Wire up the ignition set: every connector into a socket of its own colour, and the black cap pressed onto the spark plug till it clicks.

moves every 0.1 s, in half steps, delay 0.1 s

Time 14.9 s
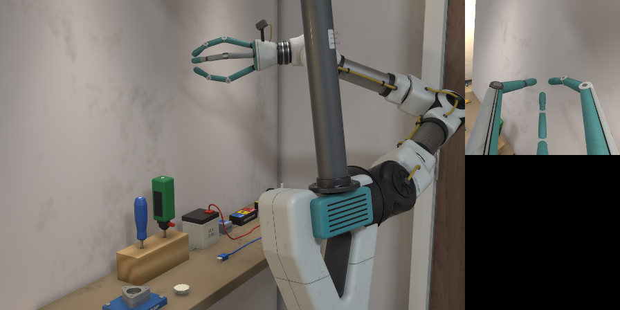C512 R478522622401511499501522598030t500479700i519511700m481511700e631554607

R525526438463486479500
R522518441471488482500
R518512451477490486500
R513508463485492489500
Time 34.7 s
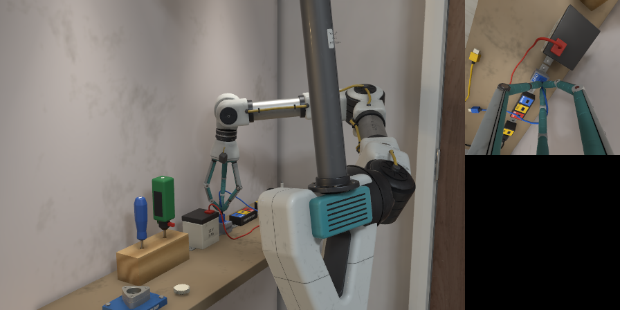C512 R490623653491599505417490554011t500488700i510506699m489506700e586549624

R556428474499482480500i507504500m489506499e511468485
R575454492498474472500t500498500i502501500m498502500e511478489
R585478514496470468500m503499501e508492495
R591498541494470467500e504506502
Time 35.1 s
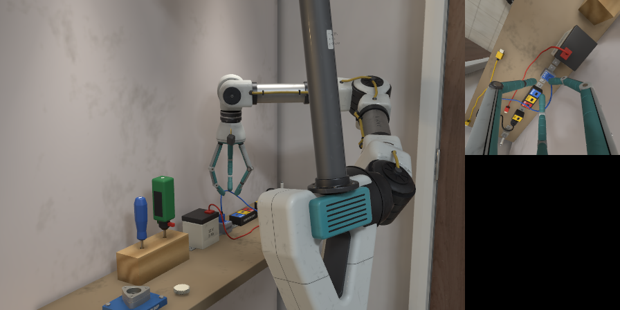C512 R502612651503600505410501543032t500478700i519511699m479512699e588544622

R588510557495470466500e494512506
R585516564495470466500e489514507
R583516564493470465500
R583516564490470467500
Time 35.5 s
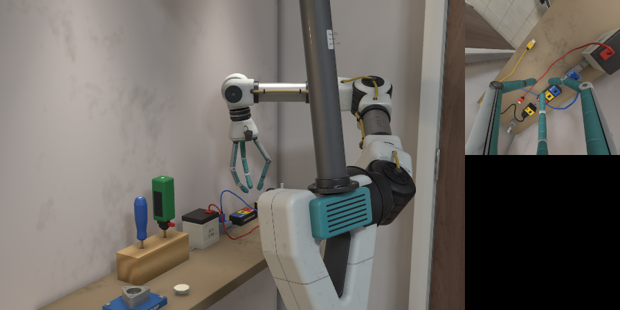C512 R518614662521598503406520527030t500478700i519511699m481511700e587546623

R583518564490470467500
R582530562488470467500
R576542558488470467500e477526512
R561558547488472469500
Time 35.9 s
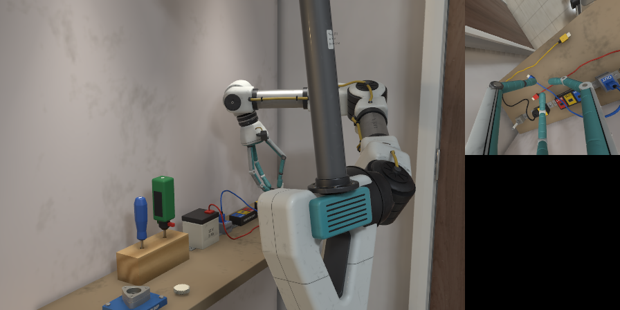C512 R531618671536593501407536511030t500479700i519511699m481511700e585550625

R546566533488476471500
R530566522490482477500
R521558516493488483500
R514538507497492492500
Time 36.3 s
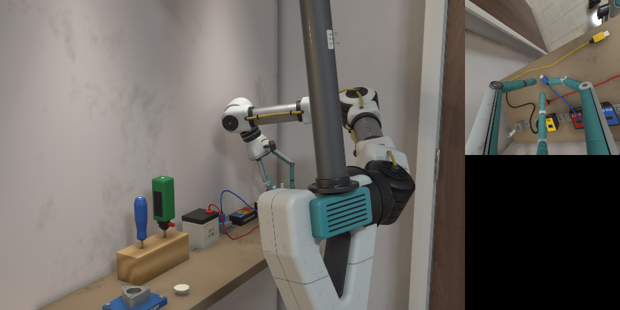C512 R540628677550586501414550496030t500479700i519511699m481511700e580555627

hold
hold
hold
hold
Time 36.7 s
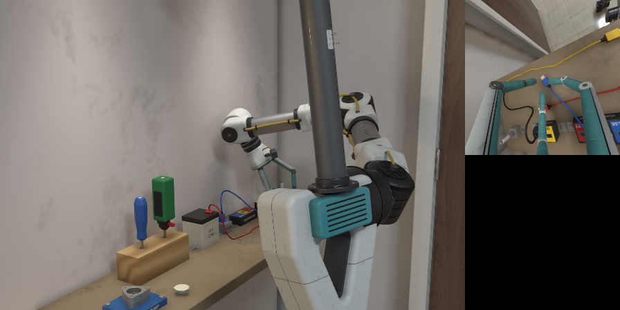C512 R541632678552585501415552493030t500479700i519511699m481511700e580556627

R506514498502506504500
R514530499503510508500
R520542499503512510500e530520502
R520542499503510510500e526516502
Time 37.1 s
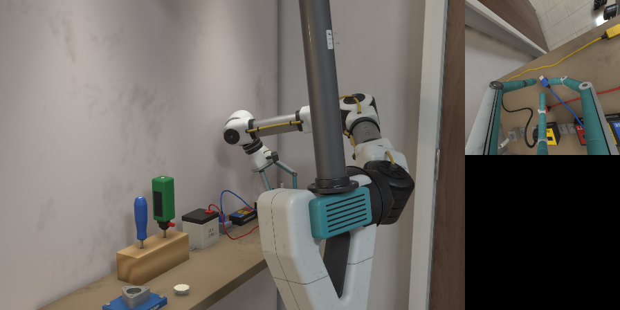C512 R543636679549587500413549497030t500479700i519511699m481511700e583558628

R516536497
R512528497502504504500t500503500i498499500m503498500
R508518497t500504499i496498499m505497499
Rt500508498i490494497m511494497
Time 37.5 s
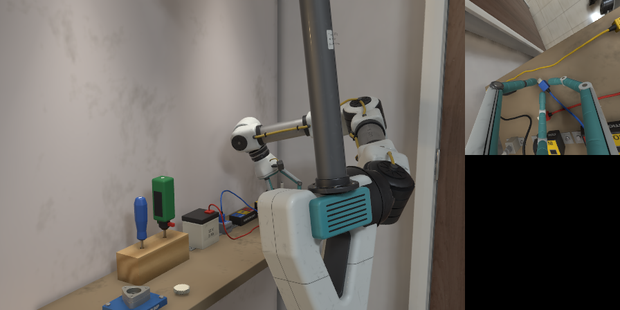C512 R545642679547588499412547500025t500481699i517510699m483509700e586559628

R500504498t500504500i497498500m504498500
Rt500501500i498499500m503499499
Rt500503499i493497498m508497497
R500500496t500509496i486493494m514493494
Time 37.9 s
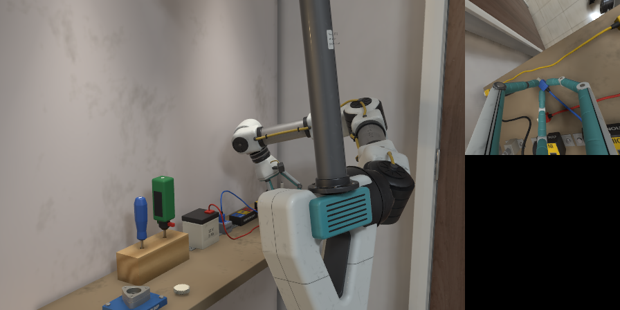C512 R545642679547588499412547500017t500486698i515507699m487506698e586560628

R500500496t500511496i483492493m517492493
Rt500508497
hold
hold
